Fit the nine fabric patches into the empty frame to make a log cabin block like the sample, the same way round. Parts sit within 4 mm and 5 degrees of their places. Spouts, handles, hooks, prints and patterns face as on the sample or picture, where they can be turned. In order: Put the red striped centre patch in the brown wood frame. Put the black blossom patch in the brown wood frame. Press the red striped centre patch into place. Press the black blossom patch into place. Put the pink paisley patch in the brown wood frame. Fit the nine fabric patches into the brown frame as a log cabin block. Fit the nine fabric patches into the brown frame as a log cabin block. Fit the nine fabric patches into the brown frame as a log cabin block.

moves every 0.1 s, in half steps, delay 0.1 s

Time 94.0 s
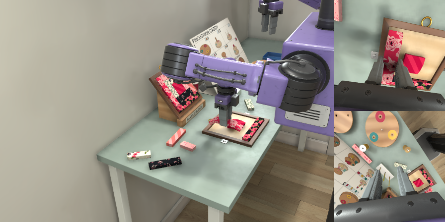C530 R602609599500600500545500411035e676592589 L546670518501600500554500584028e504580454

hold
L500500500
hold
hold
L500506500
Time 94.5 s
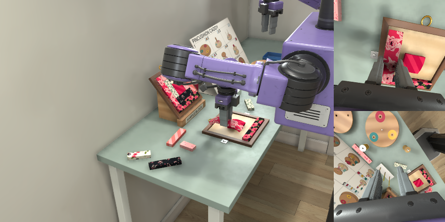C530 R602609599500600500545500411035e676592589 L546670518501600500555500584028e503581454

L500514500
L500526500
L500536500
L498542499502500501500
L501544498
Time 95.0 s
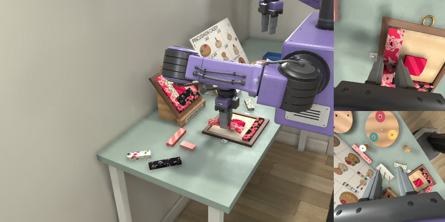C530 R602609599500600500545500411035e676592589 L546674518501600500554500584028e504583455

L501538498e499526502
L501528498e499526502
L500516500e500514500
hold
hold
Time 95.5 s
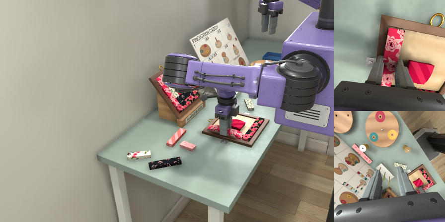C530 R602609599500600500545500411035e676591589 L546681518500600500554499584028e504587456

hold
hold
L500500500500500500506
hold
hold
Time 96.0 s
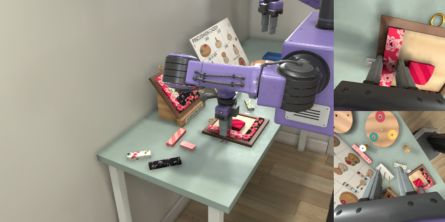C530 R602609599500600500545500411035e676592589 L546681518500600500554499584034e504587456

hold
hold
L500496500
L500492500500502500500
L500484500
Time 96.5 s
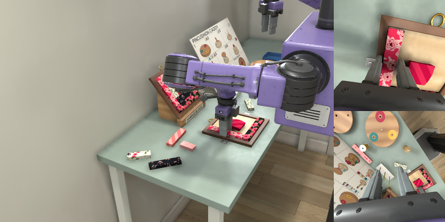C530 R602609599500600500545500411035e676592589 L546681518500600500554500584034e504587456

L500480500
hold
hold
hold
hold
